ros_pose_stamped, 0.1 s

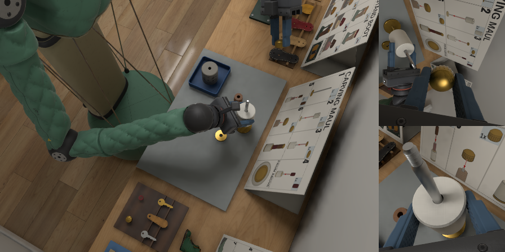R 690 -70 125, 49 60 -63, 77 -63 0, 59. L 717 79 351, 37 -60 -71, 75 -25 61, 31. Camera 808 -527 1213, -23 29 -93, 89 45 -8
right_pose: {position: {x: 0.6904, y: -0.0703, z: 0.1252}, orientation: {x: -0.817, y: -0.386, z: -0.387, w: 0.186}}
right_gripper: {position: 0.0590}
left_pose: {position: {x: 0.7166, y: 0.0793, z: 0.3506}, orientation: {x: 0.790, y: 0.478, z: 0.002, w: 0.383}}
left_gripper: {position: 0.0310}

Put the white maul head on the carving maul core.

right_pose: {position: {x: 0.6897, y: -0.0704, z: 0.0917}, orientation: {x: -0.817, y: -0.385, z: -0.388, w: 0.186}}
right_gripper: {position: 0.0491}
left_pose: {position: {x: 0.7167, y: 0.0794, z: 0.3507}, orientation: {x: 0.790, y: 0.478, z: 0.002, w: 0.384}}
left_gripper: {position: 0.0001}
